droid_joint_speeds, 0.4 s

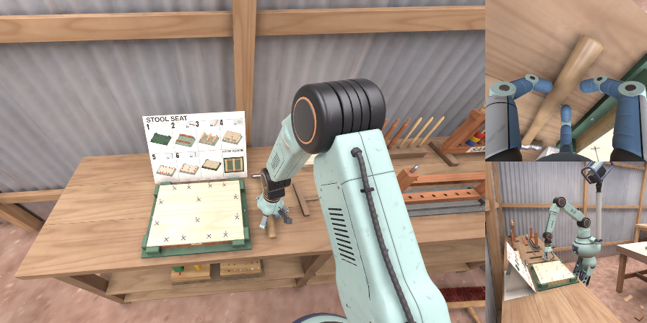R joints -9 45 113 -3 17 -77, 429 70 802, -1 0 -100, 2 100 0, 46, tips 0 -31 133, 27 15 132, -27 15 132. Torso joints 313. Base. Head -5 48. Camera 48 203 1564, 67 -6 -74, -9 -100 0

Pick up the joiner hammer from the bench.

[0.00, 0.07, -0.02, -0.01, -0.04, 0.01, 0.67, 0.000, 0.000, 0.000, 0.000, 0.000, 0.000, 0.000, 0.000, 0.000, 0.000, 0.000, 0.000, 0.000, 0.00, 0.00]
